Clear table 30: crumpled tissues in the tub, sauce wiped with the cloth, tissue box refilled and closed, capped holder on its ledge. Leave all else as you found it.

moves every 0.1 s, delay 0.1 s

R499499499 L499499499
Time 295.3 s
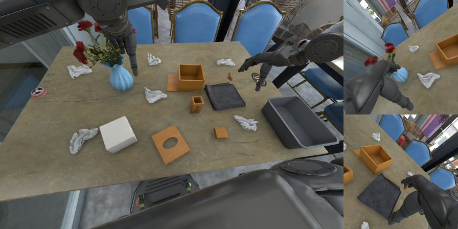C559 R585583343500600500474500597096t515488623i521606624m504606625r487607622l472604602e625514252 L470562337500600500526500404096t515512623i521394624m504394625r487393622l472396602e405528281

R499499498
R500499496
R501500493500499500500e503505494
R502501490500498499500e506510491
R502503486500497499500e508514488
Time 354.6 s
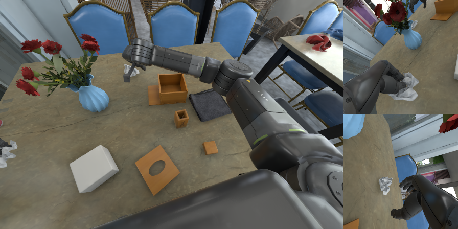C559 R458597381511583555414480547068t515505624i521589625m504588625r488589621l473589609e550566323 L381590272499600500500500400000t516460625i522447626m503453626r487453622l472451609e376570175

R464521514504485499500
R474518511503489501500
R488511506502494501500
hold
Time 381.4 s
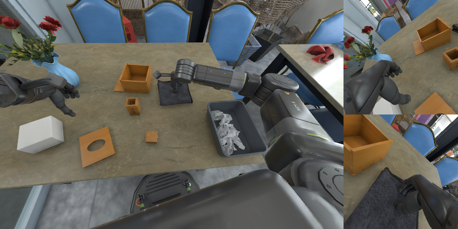C559 R509620365499600500492500600029t515524625i521568625m504568625r487569622l473572609e587571314 L415589312500600501526501404068t515495625i521412626m504412626r487411622l473410609e368530229

R519503539r501501499
R517503540i500503501
R514503540m500503502
R511504541t500499500i500501500m500502501r500499500l500499500
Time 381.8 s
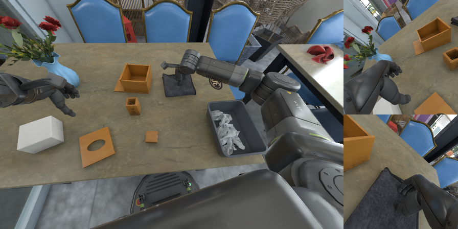C559 R516621379499600500492500600029t515524624i521568625m504568625r488570621l473572609e587570315 L415589312500600501526501404068t515495625i521412626m504412626r487411622l473410609e368530229

R510504542t500504500i500497499m500499500r499493501l500493500
R509504543t500507499i500496499
R510503542
R510503542i500499500m500501500r500498500
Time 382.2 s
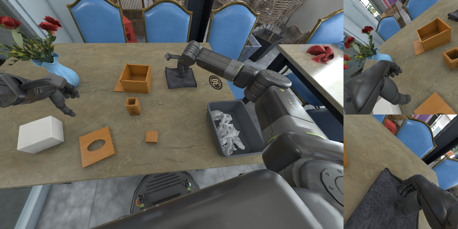C559 R519621395499600500492500600024t515526623i521564624m504565624r487564622l473565609e582570317 L415589312500600501526501404068t515495625i521412626m504412626r487411622l473410609e368530229

R510504541t500502500m500501501r500498500l500499500
R512503539t500500501i500501501l500499500
R518503534t500499501
R523504518r500499500l500498500
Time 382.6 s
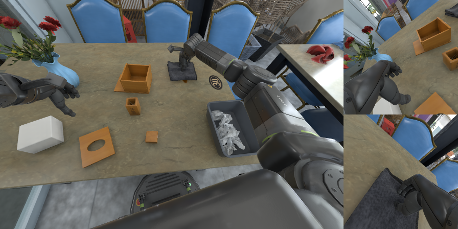C559 R523621410499600500492500600022t515526624i521563625m504564624r487562622l473564609e571569320 L415589312500600501526501404068t515495625i521412626m504412626r487411622l473410609e368530229

R527504498t500502500r500498500
R522504478m500501501l500498500
R512504465t499500500i500499500
R499504458
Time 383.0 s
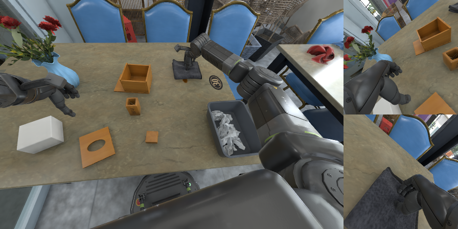C559 R530621409499600501492499600022t516528624i521565625m504565625r487561622l472562609e575569319 L415589311500600501526501404068t515495625i521412626m504412626r487411622l473410609e368530229

R493505456r500498500
R492505455
R492505455
R493505454
